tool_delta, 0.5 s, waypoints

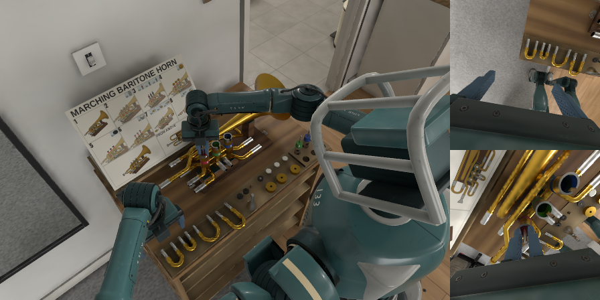R -98 861 656, 0 100 0, 100 0 4, 13. L -184 790 327, 0 100 1, 77 0 64, 110. Base. Camera 1037, -2 80 60, 100 3 0

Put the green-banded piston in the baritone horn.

R500501480500500500505 B500500500
